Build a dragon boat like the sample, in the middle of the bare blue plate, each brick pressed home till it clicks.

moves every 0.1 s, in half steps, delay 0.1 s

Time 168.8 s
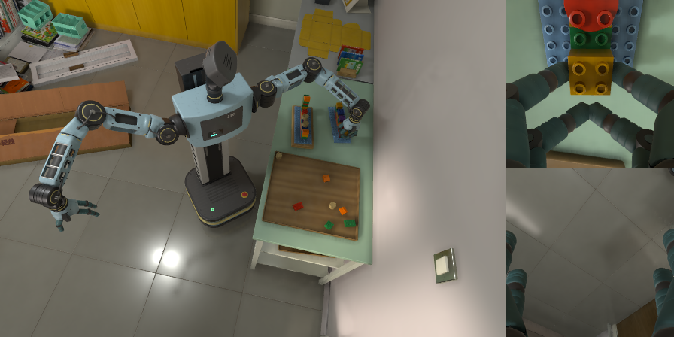C560 R346779348500600500588500548112t519434631i519566631m481566631r481434631e367713421 L643821489500600501600500502024t519521630i519480630m481495626r481505626e582749531

Lt500474488i500538478
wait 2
L500510502t500486495i500521492m500512493r500488493
L498502500t500501500i500501500m500499500r500499500
L498500500t500502500i500498500m500498500r500502500
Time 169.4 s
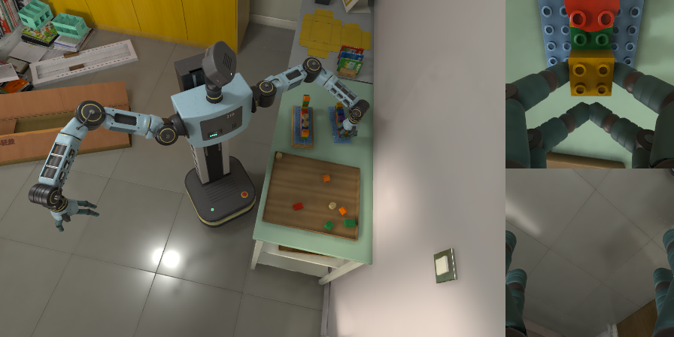C560 R346779348500600500588500548112t519434631i519566631m481566631r481434631e367713421 L643821489500600501600500502026t519522630i519480630m481494626r481505626e582749531

L500498500t500503500i500496500m500496500r500504500
L500496500t500508500i500491500m500486502r500516502
L498492500t500509501i500490500m500483503r500518503
L498482500t500504501i500494501m500484504r500517504
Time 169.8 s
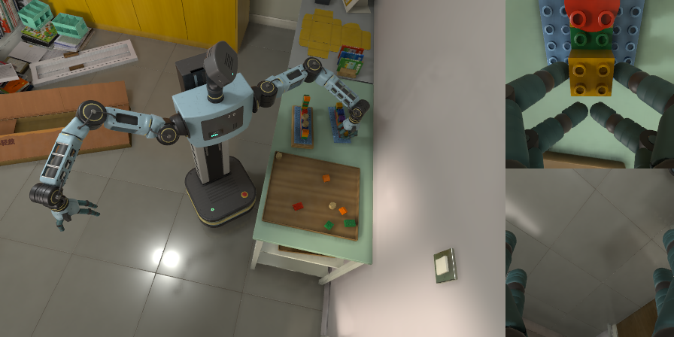C560 R347779348500600500588500548112t519434631i519566631m481566631r481434631e367713421 L643821489500600501600500503038t519528630i519474630m481486628r481514628e582749531

L498470500t500499501i500498501m500489503r500511503
L495456490
L488450475500498500500m500496500r500504500
L473458444498494500500m500498500
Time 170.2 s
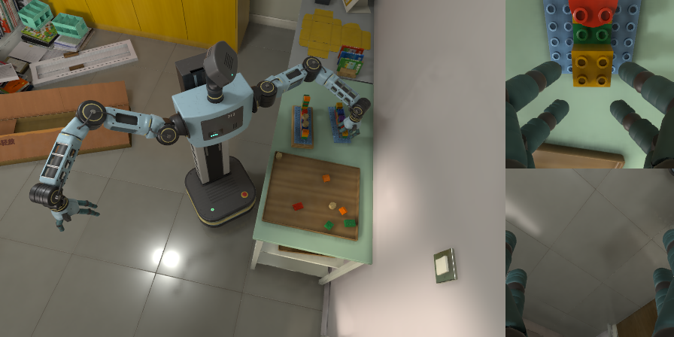C560 R347779348500600500588500548112t519434631i519566631m481566631r481434631e367713421 L643816489500600500600500503043t519529631i519470631m481473631r481527631e581749532

L458472415496490500500r500502500
L446492392492488501500m500499500
L441504379492486499500
L436514373490484499500
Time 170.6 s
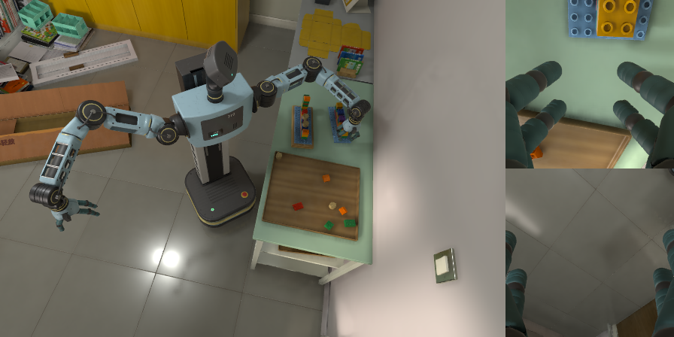C560 R347779348500600500588500548112t519434631i519566631m481566631r481434631e367713421 L636812475500600498600500508042t519529631i519470631m481471631r481529631e583748529

L436518369490484499500
L434520369490484501500
L436520369490484501500
L436520373492484499500
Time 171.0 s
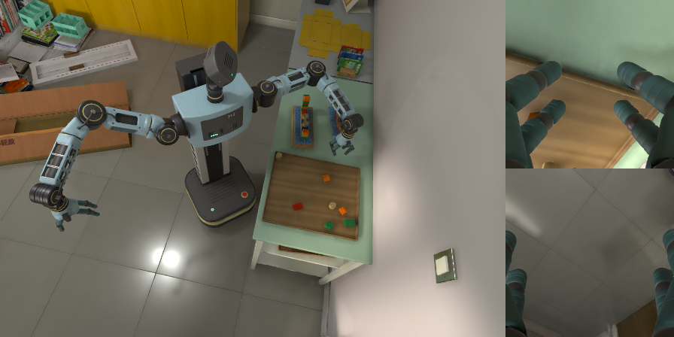C560 R347779348500600500588500548112t519434631i519566631m481566631r481434631e367713421 L626815454501600494599500517042t519529631i519470631m481471631r481530631e588749521

L441520381492484499500
L446516396492486499500
L456514414e523504444
L466510437494494499500e516500456
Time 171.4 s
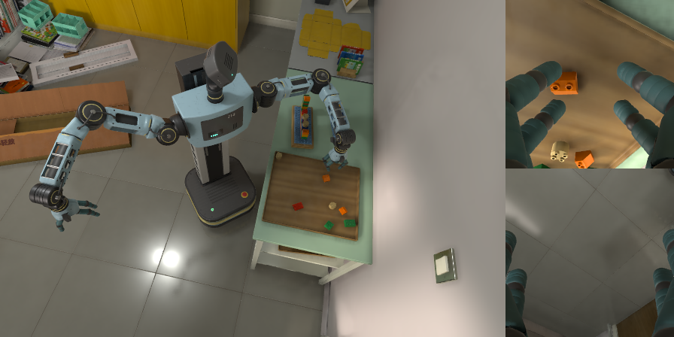C560 R347779348500600500588500548112t519434631i519566631m481566631r481434631e367713421 L617818434503599490597500525042t519529631i519470631m481471631r481530631e593751511

L478506458e511496469
L488502477
hold
hold
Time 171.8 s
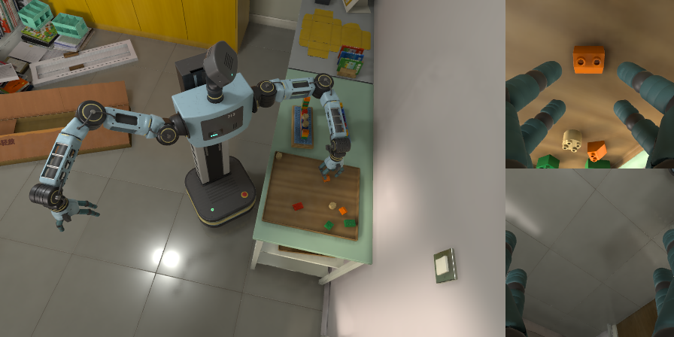C560 R347779348500600500588500548112t519434631i519566631m481566631r481434631e367713421 L613819427504599488596500527042t519529631i519470631m481471631r481530631e594750507

L500500502
hold
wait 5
L502506498
L503514492
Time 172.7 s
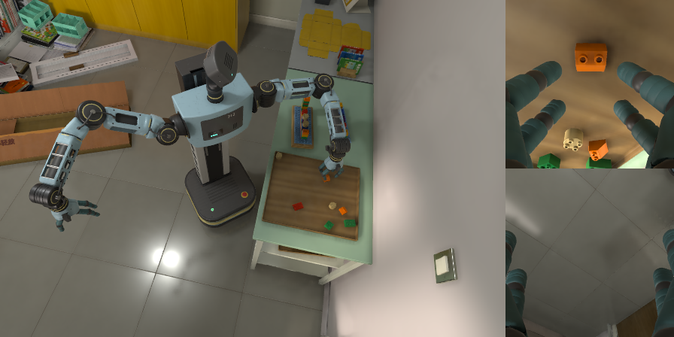C560 R347779348500600500588500548112t519434631i519566631m481566631r481434631e367713421 L613819427504599488596500527042t519529631i519470631m481471631r481530631e594750507

L505528486500500502500
L507538485
L505544489
L502544496t500494500i500506500m500505500r500494500
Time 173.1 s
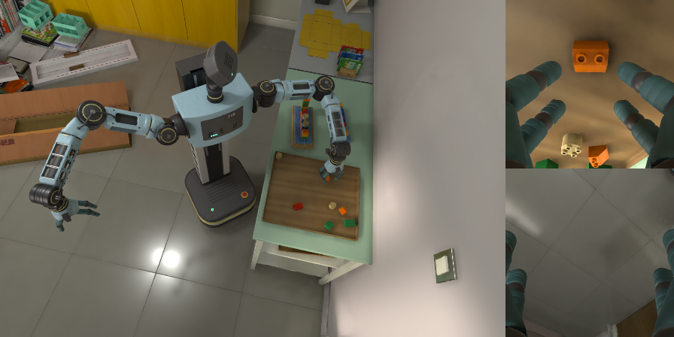C560 R347779348500600500588500548112t519434631i519566631m481566631r481434631e367713421 L614825424503599488596501527042t519529631i519470631m481471631r481530631e595751503

L500536500t500497500i500504500m500503500r500496500
L498526502t500489497i500517496m500517496r500483496
L500514500t500495500i500505500m500504500r500495500
Li500504501m500503501r500496501
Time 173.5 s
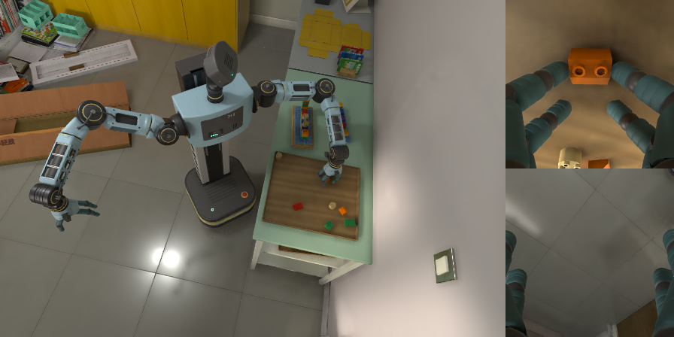C560 R347779348500600500588500548112t519434631i519566631m481566631r481434631e367713421 L614829424503599488596501527028t519522630i519478630m481481629r481519630e595753502

L500504502t500501500i500500501m500500501r500501501
Lt500490497i500517494m500515495r500485495
Lt500480492i500531485m500529486r500471486
L500498502t500475489i500538478m500534480r500466479
